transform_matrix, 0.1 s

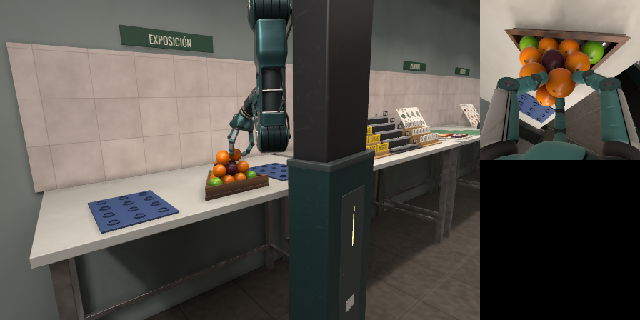R 363 -111 153, 20 17 -96, -97 14 -18, 46, tips 0 -30 152, 27 16 152, -27 16 152. Base. Camera -437 603 323, 72 -66 -19, -68 -73 -4
matrix: -0.102 -0.974 0.203 0.363 -0.975 0.138 0.172 -0.111 -0.196 -0.180 -0.964 0.153; gripper: 0.046; thumb: 0.000 -0.030 0.152; index: 0.027 0.016 0.152; middle: -0.027 0.016 0.152
base: 0.000 0.000 0.000

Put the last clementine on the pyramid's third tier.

matrix: -0.101 -0.974 0.204 0.364 -0.976 0.137 0.170 -0.109 -0.193 -0.182 -0.964 0.146; gripper: 0.031; thumb: 0.000 -0.025 0.150; index: 0.018 0.011 0.149; middle: -0.018 0.013 0.149
